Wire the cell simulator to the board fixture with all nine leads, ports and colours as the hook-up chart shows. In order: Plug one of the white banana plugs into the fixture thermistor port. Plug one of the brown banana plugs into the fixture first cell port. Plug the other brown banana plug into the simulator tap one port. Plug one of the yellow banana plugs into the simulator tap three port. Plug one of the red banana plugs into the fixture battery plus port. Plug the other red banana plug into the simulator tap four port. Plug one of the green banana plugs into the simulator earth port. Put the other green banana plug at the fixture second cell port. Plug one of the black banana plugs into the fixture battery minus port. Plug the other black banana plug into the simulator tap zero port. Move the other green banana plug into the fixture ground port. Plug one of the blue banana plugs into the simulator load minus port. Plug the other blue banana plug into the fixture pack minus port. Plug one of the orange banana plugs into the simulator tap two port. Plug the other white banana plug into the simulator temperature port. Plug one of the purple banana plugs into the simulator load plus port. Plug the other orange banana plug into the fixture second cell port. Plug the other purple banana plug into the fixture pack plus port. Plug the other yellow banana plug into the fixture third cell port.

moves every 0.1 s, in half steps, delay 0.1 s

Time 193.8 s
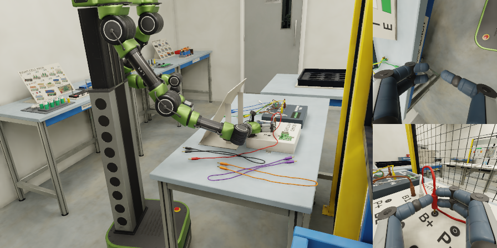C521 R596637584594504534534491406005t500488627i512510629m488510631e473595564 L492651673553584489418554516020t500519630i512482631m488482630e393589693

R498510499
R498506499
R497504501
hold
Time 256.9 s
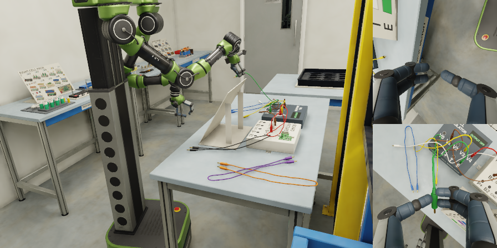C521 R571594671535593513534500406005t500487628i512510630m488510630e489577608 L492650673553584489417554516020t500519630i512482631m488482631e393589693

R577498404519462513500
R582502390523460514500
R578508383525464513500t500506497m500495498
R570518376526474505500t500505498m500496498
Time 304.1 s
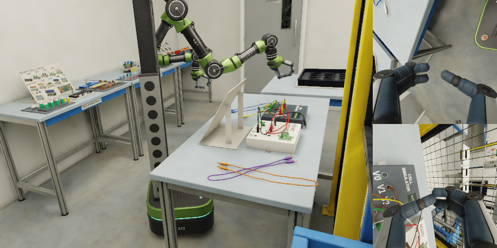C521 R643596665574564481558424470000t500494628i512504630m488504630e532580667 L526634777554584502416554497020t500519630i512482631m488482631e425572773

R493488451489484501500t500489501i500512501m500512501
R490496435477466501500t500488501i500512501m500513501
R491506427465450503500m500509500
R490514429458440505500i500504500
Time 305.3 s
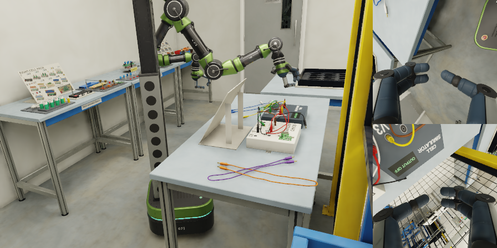C521 R641603638564576510552448568019t500481629i512518631m488517630e532579658 L526634777554584502416554497020t500519630i512482631m488482631e425572773

R496522467462436536500
R496526469464438538500
R498528470463440540500
R497530472464440543500
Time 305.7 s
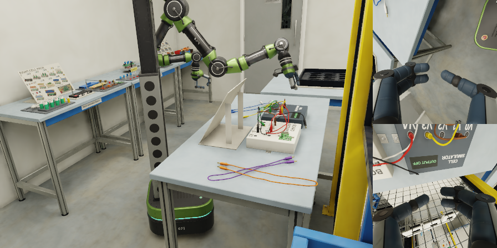C521 R640608632542590512529475592019t500482629i512518631m488517630e538576656 L526634777554584502416554497020t500519630i512482631m488482631e425572773

R498532476464442545500
R497534478465442547500
R496540480467444548500
R496544482468444550500
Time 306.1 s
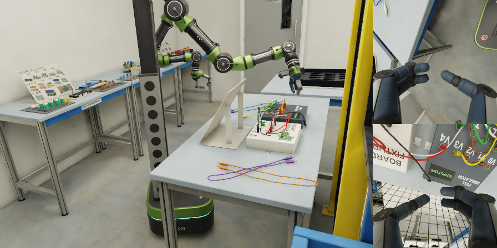C521 R639614628513599501497499600019t500482629i512518631m488517630e546570656 L526634777554584502416554497020t500519630i512482631m488482631e425572773

R495548484471448549500
R494548487473454543500
R491546490480464535500
R491542490486476523500
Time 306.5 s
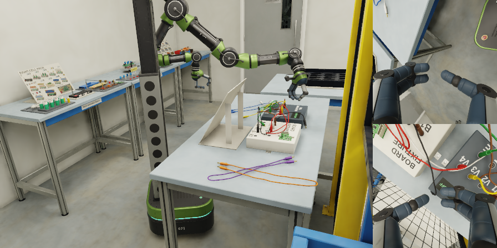C521 R638622624486598484466510593019t500482629i512518631m488517630e553564658 L526634777554584502416554497020t500519630i512482631m488482631e425572773

R492532493492488512500
R493518496
hold
hold
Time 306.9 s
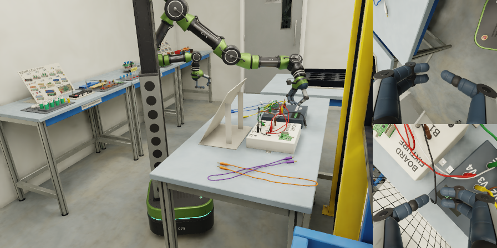C521 R637628623480595478458512590019t500482629i512518631m488517630e556561659 L526634777554584502416554497020t500519630i512482631m488482631e424572773

R497500501
hold
hold
R494514500503504497500
R489528496504508495500
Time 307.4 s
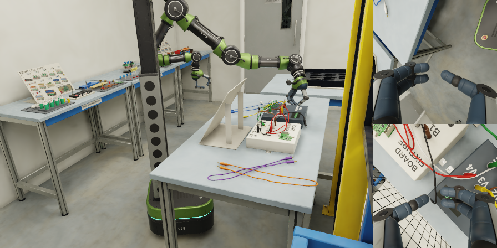C521 R637628623480595478458512590019t500482629i512518631m488517630e556561659 L526634777554584502416554497020t500519630i512482631m488482631e425572773

R485540495504508495500
R487538494
R489534494
R492526493
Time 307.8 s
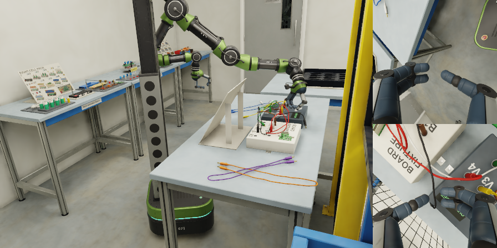C521 R635634622482596480462511592019t500482629i512518631m488517630e555562658 L526634777554584502416554497020t500519630i512482631m488482631e425572773

R495518496
R497512497
R496506499
hold
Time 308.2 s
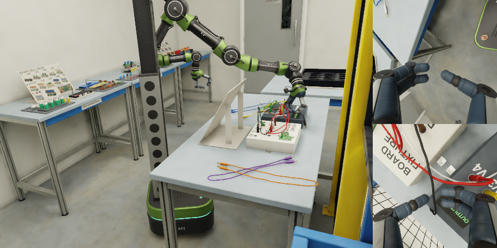C521 R634638621481596481462511592019t500482629i512518631m488517630e556561657 L526634777554584502416554497020t500519630i512482631m488482631e425572773

hold
hold
Rt500505500i500494499m500495500
R497500501
Rt500505500
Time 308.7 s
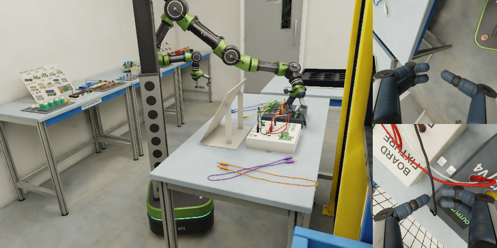C521 R634639621482596481462511592014t500484629i512515631m488516630e556561657 L526634777554584502416554497020t500519630i512482631m488482631e425572773

Rt500505500i500495500m500495500
Rt500505500i500495500m500495500
Rt500505500
Rt500505500i500495500m500495500
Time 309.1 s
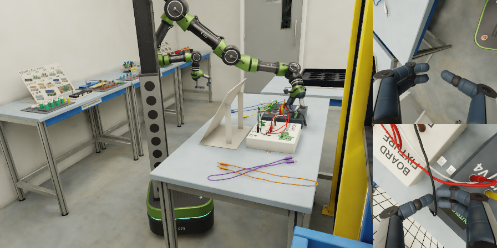C521 R634639621482596480462511592003t500490629i512509630m488510630e556561657 L526634777554584502416554497020t500519630i512482631m488482631e425572773

Rt500505500i500495500m500495500
Rt500506500i500495500m500495500
Rt500501499i500494499m500494499
Ri500496499m500494499
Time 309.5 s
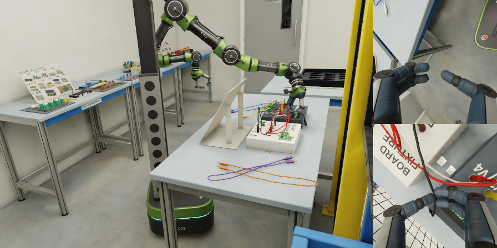C521 R634639621482596480462511592000t500492632i512507632m488507632e556561657 L526634777554584502416554497020t500519630i512482631m488482631e425572773

Ri500498499m500493499
Rt500509495i500495497m500496497
Rt500516490i500490493m500492493
Rt500521484i500486490m500488490
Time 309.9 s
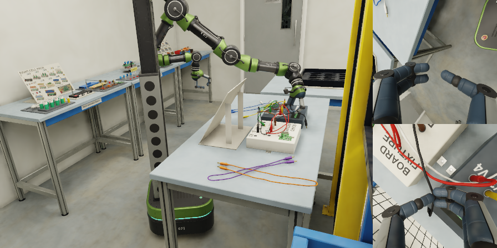C521 R634639621482596480462511592000t500491631i512505632m488505632e556561657 L526634777554584502416554497020t500519630i512482631m488482631e425572773

Rt500520484i500485490m500486490
hold
Rt500517486i500487491
hold
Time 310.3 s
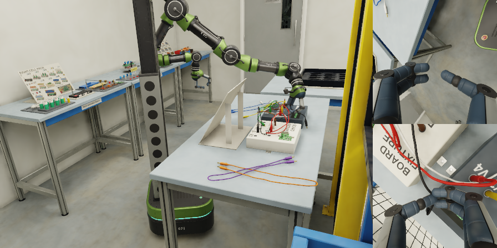C521 R634639621482596481462511592000t500495629i512504630m488504630e556561657 L526634777554584502416554497020t500519630i512482631m488482631e425572773

R498494499
R496482499499500496500
R496464499501500492500
R494438498501500485500
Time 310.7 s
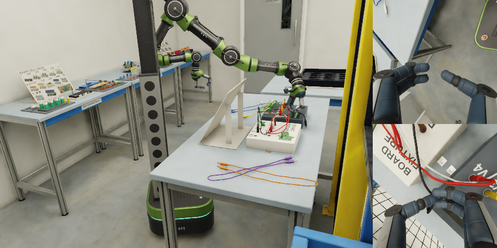C521 R634637621483597480462512592000t500495628i512504630m488504630e555562657 L526634777554584502416554497020t500519630i512482631m488482631e425572773

R492414497502498482500
R487400494501498477500m500487492
R484396490505496474500
R482398485506494470500
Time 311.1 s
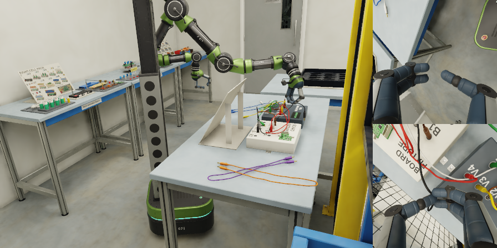C521 R634623620494598481463515592000t500495628i512504630m488504630e546570658 L526634777554584502416554497020t500519630i512482631m488482631e425572773

R479400480508490469500t500516487
R475404473509488467500
R472408469512488466500
R470410464514488465500
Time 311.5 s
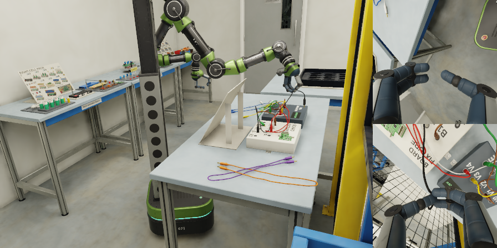C521 R631606617514598487461518590000t500495628i512504630m488504630e535578656 L526634777554584502416554497020t500519630i512482631m488482631e425572773

R467412461515486463500
R466412457515486463500
R465414454517488463500
R464414452516490465500
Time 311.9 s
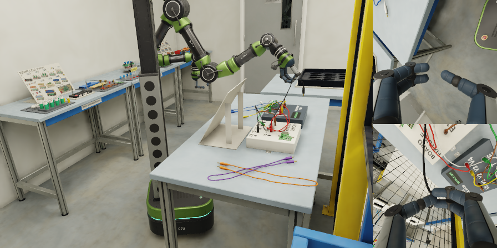C521 R626591610536593497458519589000t500495628i512504630m488504630e527582652 L526634777554584502416554497020t500519630i512482631m488482631e425572773

R462414451517490468500
R462414451517492470500
R462412449516494472500
R463410447515496474500
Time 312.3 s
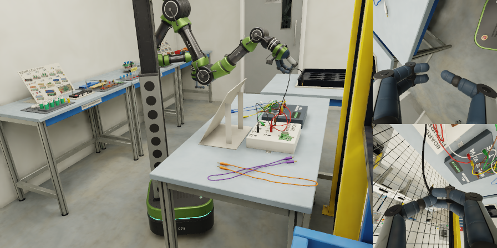C521 R620576602553584509456518588000t500495628i512504630m488504630e522583647 L526634776554584502416554497020t500519630i512482631m488482631e425572773

R461410447517498476500
R460414449517498476500
R465420454516498478500
R472438463512498483500
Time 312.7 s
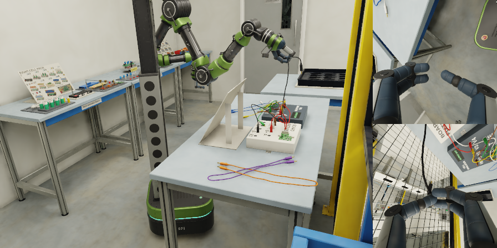C521 R615561593565574517458516589000t500495628i512504630m488504630e521581639 L526634776554584502416554497020t500519630i512482631m488482631e425572773

R481456475508500490500
R489476488504500495500 L499500502
hold
hold
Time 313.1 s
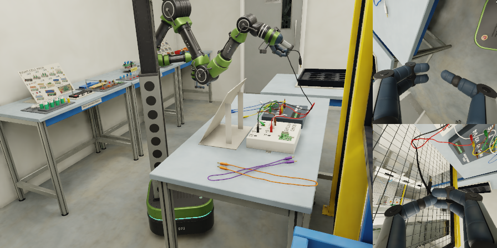C521 R612554588569569521458514590000t500495628i512504630m488504629e521579633 L526634776554584502416554497020t500519630i512482631m488482631e425572773

hold
hold
hold
R497498503
